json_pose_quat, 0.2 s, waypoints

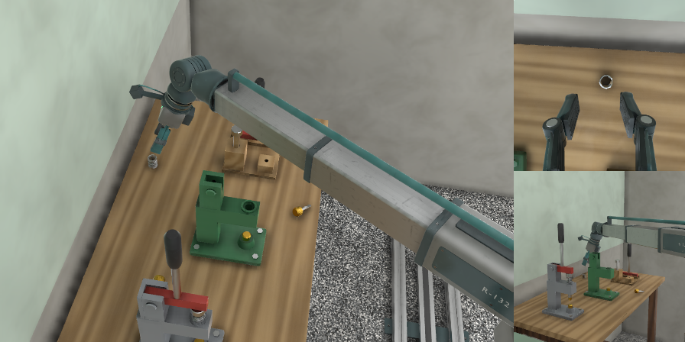R 892 -518 109, 37 4 -93, 9 -100 -1, 48. Camera 570 428 1127, 5 -66 -75, -99 -15 6
{"arm": {"position": [0.892, -0.518, 0.109], "rotation": [0.014, -0.981, -0.045, -0.187], "gripper": 0.048}}

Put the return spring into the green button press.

{"arm": {"position": [0.895, -0.526, 0.088], "rotation": [0.013, -0.977, -0.074, -0.199]}}
